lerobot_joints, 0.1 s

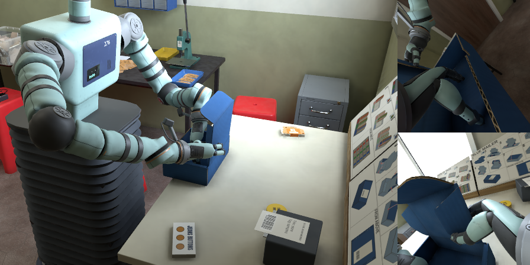R joints 70 64 -91 109 115 22 29, 510 -69 902, 1 94 -34, 100 -1 0, 33, tips 12 14 104, 18 58 105, 4 60 105. L joints 30 19 -30 108 70 -91 -8, 434 26 793, 16 0 -99, -19 98 -3, 81, tips 13 12 102, 17 -84 106, 4 -90 105. Torso joints 221. Base. Camera 802 -1000 1462, -30 83 -47, 94 35 2
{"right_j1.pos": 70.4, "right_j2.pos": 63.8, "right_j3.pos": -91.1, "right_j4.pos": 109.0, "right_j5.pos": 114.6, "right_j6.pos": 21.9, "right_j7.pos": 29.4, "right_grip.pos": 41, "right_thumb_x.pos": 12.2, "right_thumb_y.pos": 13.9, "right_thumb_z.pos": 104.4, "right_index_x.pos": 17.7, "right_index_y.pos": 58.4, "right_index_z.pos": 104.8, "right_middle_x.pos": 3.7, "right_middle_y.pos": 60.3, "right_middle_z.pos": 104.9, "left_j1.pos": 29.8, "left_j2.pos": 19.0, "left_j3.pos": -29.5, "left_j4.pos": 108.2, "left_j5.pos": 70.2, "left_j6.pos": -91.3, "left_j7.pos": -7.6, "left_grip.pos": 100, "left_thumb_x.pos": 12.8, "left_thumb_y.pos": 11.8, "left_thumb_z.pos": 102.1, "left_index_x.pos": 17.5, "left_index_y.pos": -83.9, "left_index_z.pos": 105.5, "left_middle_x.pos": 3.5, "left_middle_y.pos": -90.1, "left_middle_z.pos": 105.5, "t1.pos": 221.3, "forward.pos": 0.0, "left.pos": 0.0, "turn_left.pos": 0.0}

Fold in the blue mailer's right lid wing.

{"right_j1.pos": 71.0, "right_j2.pos": 63.4, "right_j3.pos": -91.4, "right_j4.pos": 108.7, "right_j5.pos": 115.3, "right_j6.pos": 22.1, "right_j7.pos": 29.0, "right_grip.pos": 28, "right_thumb_x.pos": 13.1, "right_thumb_y.pos": 22.1, "right_thumb_z.pos": 103.7, "right_index_x.pos": 17.8, "right_index_y.pos": 55.1, "right_index_z.pos": 104.4, "right_middle_x.pos": 3.7, "right_middle_y.pos": 57.7, "right_middle_z.pos": 104.5, "left_j1.pos": 29.0, "left_j2.pos": 18.7, "left_j3.pos": -29.7, "left_j4.pos": 106.8, "left_j5.pos": 69.5, "left_j6.pos": -89.8, "left_j7.pos": -9.7, "left_grip.pos": 88, "left_thumb_x.pos": 16.7, "left_thumb_y.pos": 4.4, "left_thumb_z.pos": 103.1, "left_index_x.pos": 20.3, "left_index_y.pos": -73.4, "left_index_z.pos": 107.3, "left_middle_x.pos": 3.6, "left_middle_y.pos": -90.0, "left_middle_z.pos": 105.5, "t1.pos": 220.5, "forward.pos": 0.0, "left.pos": 0.2, "turn_left.pos": 0.0}
